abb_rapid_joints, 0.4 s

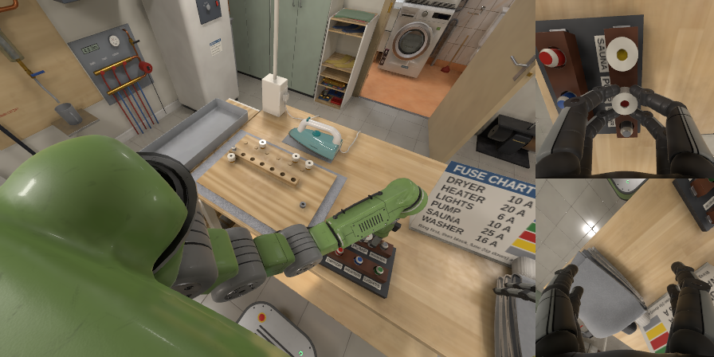R joints 29 -7 88 35 113 156 29, 469 -414 204, 0 1 -100, 58 81 1, 126, tips 18 -74 147, 18 74 147, -18 74 147, -18 -74 147. L joints -30 24 20 62 130 135 -17, 528 -60 62, -1 0 -100, 100 7 -1, 12, tips 19 14 145, 18 -14 145, -18 -13 145, -18 14 145. Torso joints 813. Base. Head 37 53. Camera 94 42 766, 48 37 -80, 60 -80 0
T_ROB_R: MoveAbsJ [29.4,-6.9,88.2,34.8,113.2,156.4,29.3], vmax, fine, tool0;
T_ROB_R: g_MoveTo 126.1;
T_ROB_R: Set_thumb [18.4,-73.9,146.7];
T_ROB_R: Set_index [18.4,73.7,146.7];
T_ROB_R: Set_middle [-18.4,73.7,146.7];
T_ROB_R: Set_ring [-18.4,-73.7,146.7];
T_ROB_L: MoveAbsJ [-29.8,24.0,20.4,61.7,129.6,135.2,-16.7], vmax, fine, tool0;
T_ROB_L: g_MoveTo 11.8;
T_ROB_L: Set_thumb [19.0,13.6,144.5];
T_ROB_L: Set_index [18.4,-14.2,145.1];
T_ROB_L: Set_middle [-18.4,-13.3,144.8];
T_ROB_L: Set_ring [-18.4,14.2,145.1];
Set_torso [813.3];
Set_base [0.0,0.0,0.0];
Set_head [37.1,52.7];

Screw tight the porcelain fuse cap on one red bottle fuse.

T_ROB_R: MoveAbsJ [29.4,-7.0,88.2,34.8,113.2,156.4,29.3], vmax, fine, tool0;
T_ROB_R: Set_ring [-18.4,-73.6,146.7];
T_ROB_L: MoveAbsJ [-29.9,21.5,26.7,56.7,131.1,132.9,-64.7], vmax, fine, tool0;
T_ROB_L: g_MoveTo 0.0;
T_ROB_L: Set_thumb [18.0,1.8,139.6];
T_ROB_L: Set_index [18.4,7.0,135.6];
T_ROB_L: Set_middle [-18.4,5.2,136.3];
T_ROB_L: Set_ring [-18.4,-7.2,135.6];
